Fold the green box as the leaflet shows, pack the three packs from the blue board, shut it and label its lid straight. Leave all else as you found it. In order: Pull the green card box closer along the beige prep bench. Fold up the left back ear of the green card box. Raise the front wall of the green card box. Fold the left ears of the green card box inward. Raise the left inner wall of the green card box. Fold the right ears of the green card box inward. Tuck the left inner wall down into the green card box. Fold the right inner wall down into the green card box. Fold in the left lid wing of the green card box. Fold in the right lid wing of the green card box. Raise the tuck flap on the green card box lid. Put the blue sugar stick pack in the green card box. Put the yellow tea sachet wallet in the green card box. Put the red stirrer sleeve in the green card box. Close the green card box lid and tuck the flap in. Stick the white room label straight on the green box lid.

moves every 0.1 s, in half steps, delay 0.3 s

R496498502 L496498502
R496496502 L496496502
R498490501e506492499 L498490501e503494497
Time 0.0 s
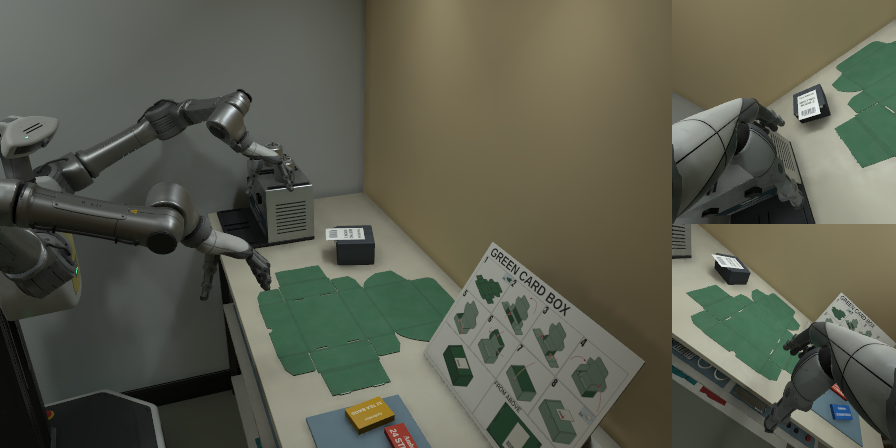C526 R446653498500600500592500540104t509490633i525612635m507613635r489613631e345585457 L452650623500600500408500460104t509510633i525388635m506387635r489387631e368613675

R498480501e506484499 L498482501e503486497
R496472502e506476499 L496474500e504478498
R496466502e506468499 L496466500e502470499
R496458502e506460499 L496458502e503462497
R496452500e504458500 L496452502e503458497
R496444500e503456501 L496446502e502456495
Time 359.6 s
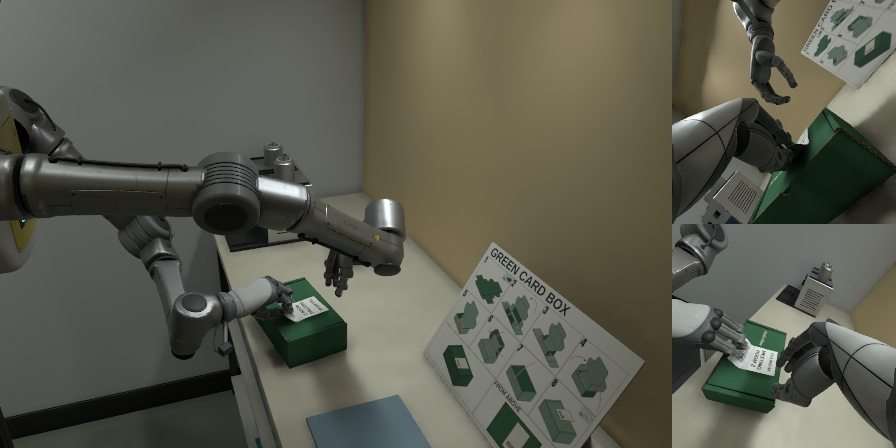C526 R499663515477597493469499595027t515529634i525572636m507572635r489572631e456582452 L470681518541569559428565474000t518456634i526444636m506444634r489447631e384650555

Lt497495498
Lt497494498
R491502504501500497500 Lt497494498
R480512515501500493500e499502494 Lt497494498
R466524528503502486500e504498479 Lt497494498
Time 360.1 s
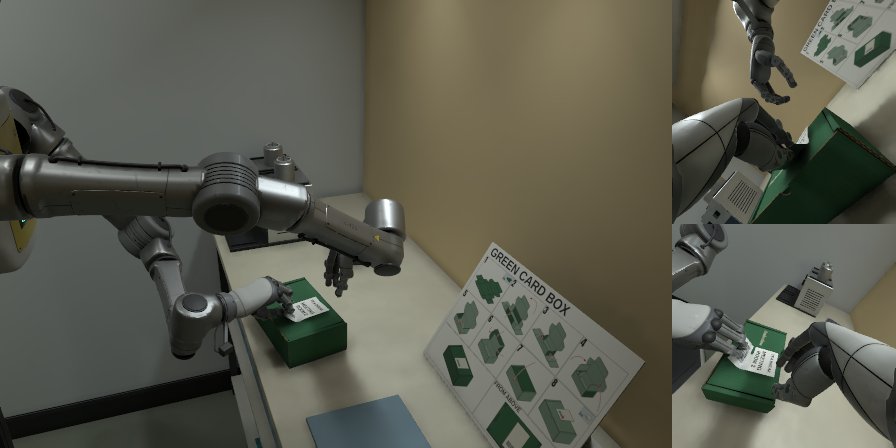C526 R499663515477597493469499595027t515529634i525572636m507572635r489572631e456582452 L470681518541570559428564474000t517456634i526443636m506444634r489447631e384650555

R450536546506502478500e504500470 Lt497494498
R440544554510502474500 Lt497494498
R442550551511500476500 Lt497494498
R454552539507500482500 Lt497494498
R474548520504500489500 Lt497494498
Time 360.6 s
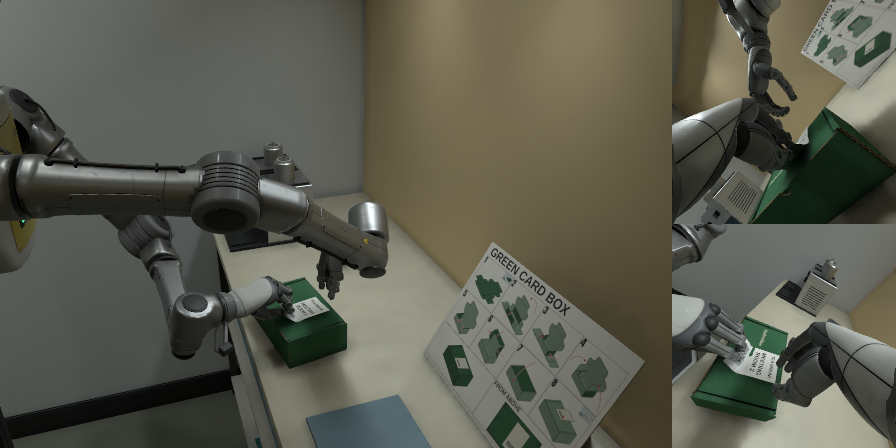C526 R492670523488599496470500595027t515529634i525572636m507572635r489572631e457580446 L470681518541570559428564474000t518456634i526443636m506444634r489447631e384650555

R490538507 Lt497494498
R496520500 Lt497494498
Lt497494498
Lt497493497
Lt497493497
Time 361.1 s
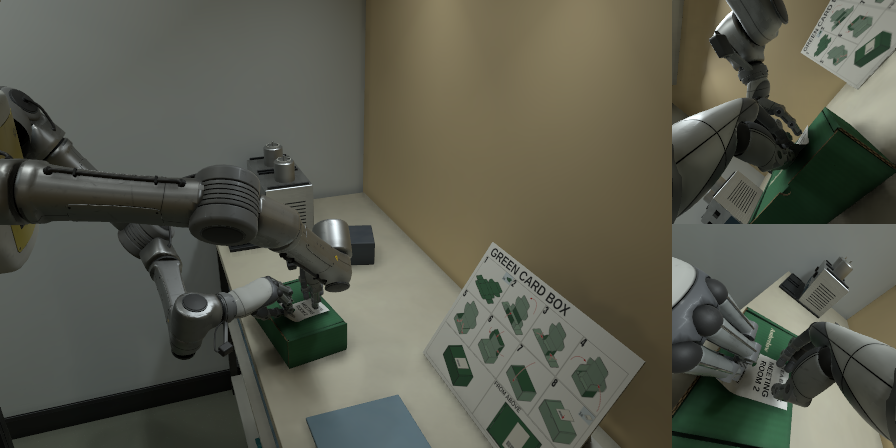C526 R485683529500600501470499595027t515529634i525572636m507572635r489572631e456586445 L470681518541570559428564474000t518456634i526443636m506444634r489447631e384650555

Lt497493497
Lt497493498
R499498503 Lt497493498
Lt497493498
Lt497493498
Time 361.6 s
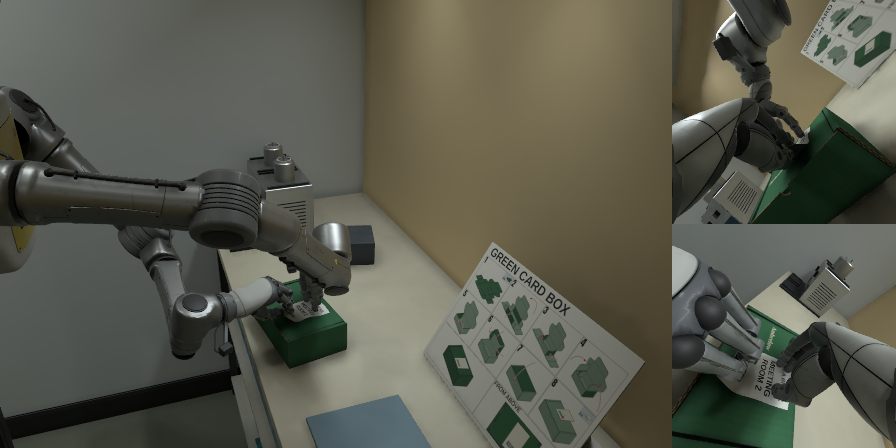C526 R485683529500600501470499595027t515529634i525572636m507572635r489572631e456586445 L470681518541570559428564474000t518456634i526443636m506444634r489447631e384650555

Lt497493498
Lt497494498
Lt497494498m500502499
R496502502 Lt497494498
R496506502 Lt497494497
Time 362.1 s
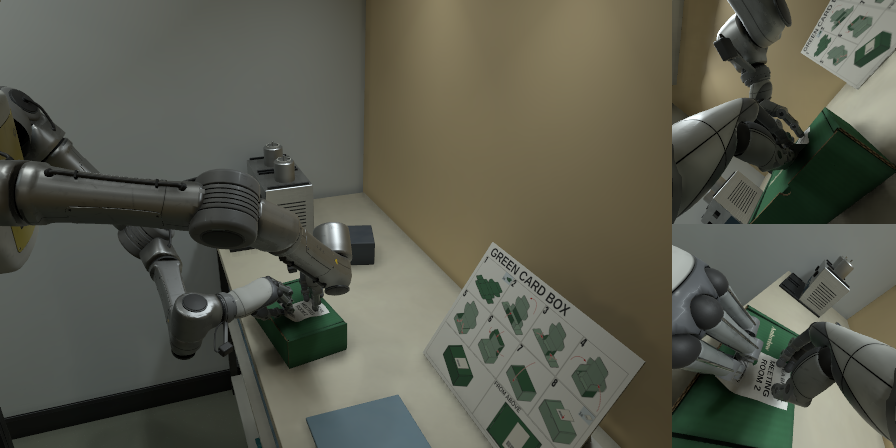C526 R485683529500600501470499595027t515529634i525572636m507572635r489572631e456586446 L470681518541570559428564474000t518455634i526443636m506444634r489447631e384650555

R498508501 Lt497494497
R498510501t500501500 Lt497493497
R498512501 Lt497492497i498506498
Lt497491497i498507498
Lt497491497
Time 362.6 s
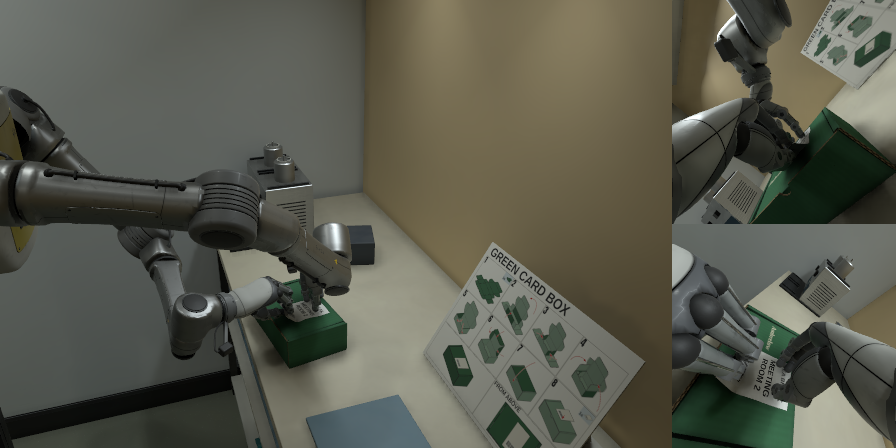C526 R485683530500600501470499595027t515529634i525572636m507572635r489572631e456586446 L470681518541570559428564474000t518456634i526443636m506444634r489447631e384650555

Lt497491497
Lt497491497
Lt497491497
Rt500500501 Lt497492498i498506498
L499498503t499497499i499503499m500501499
